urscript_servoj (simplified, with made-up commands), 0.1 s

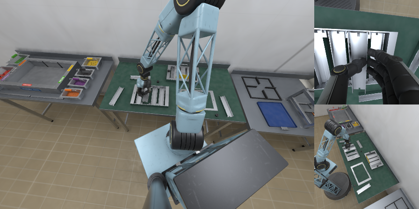R joints 29 32 33 128 -21 24 -40, 564 30 87, 2 14 -99, 53 84 13, 0, tips 0 -11 175, 30 9 178, 0 10 177, -30 10 177. Torso joints 552. Base. Camera 1 173 837, 46 -23 -86, -44 -90 0
servoj([0.5106, 0.5562, 0.5744, 2.2375, -0.3639, 0.4269, -0.6938])
rq_move(255)
set_thumb([0.000, -0.011, 0.175])
set_index([0.030, 0.009, 0.178])
set_middle([0.000, 0.010, 0.177])
set_ring([-0.030, 0.010, 0.177])
set_torso([0.552])
set_base([0.000, 0.000, 0.0000])

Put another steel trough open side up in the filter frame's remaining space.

servoj([0.4990, 0.5553, 0.5661, 2.2545, -0.3690, 0.4081, -0.6822])
set_thumb([0.000, -0.003, 0.171])
set_index([0.030, 0.004, 0.176])
set_middle([0.000, 0.005, 0.176])
set_ring([-0.030, 0.006, 0.176])
set_base([0.000, 0.000, -0.0001])
